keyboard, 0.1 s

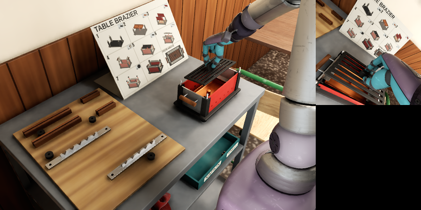R 191 568 888, 0 100 0, -74 0 67, 7, tips 15 38 124, 21 59 127, 4 59 128, -10 40 66, -22 39 59. Base. Camera 738, 0 65 76, 100 0 0

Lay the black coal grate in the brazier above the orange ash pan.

> f7 x7
